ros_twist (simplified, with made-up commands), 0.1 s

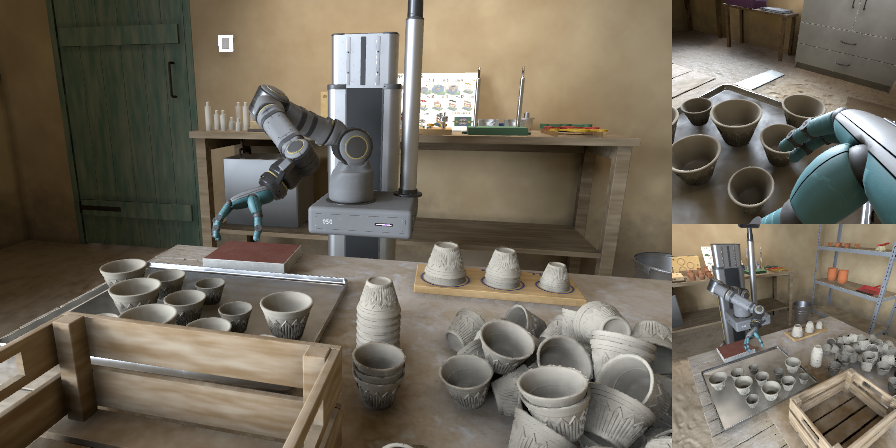R 569 -134 130, 61 4 -79, 9 -100 1, 68, tips 13 -1 104, 18 79 105, 4 79 106. Base. Camera 1384 247 379, -95 -21 -25, -22 98 0

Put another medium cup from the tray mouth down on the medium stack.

twist: {linear: {x: 0.005, y: -0.212, z: -0.105}, angular: {x: -0.11, y: -0.65, z: -0.88}}
gripper: {position: 0.068}
thumb: {thumb_x: 0.000, thumb_y: 0.000, thumb_z: 0.000}
index: {index_x: 0.000, index_y: 0.000, index_z: 0.000}
middle: {middle_x: 0.000, middle_y: 0.000, middle_z: 0.000}
cmd_vel: {linear: {x: 0.000, y: 0.000}, angular: {z: 0.00}}
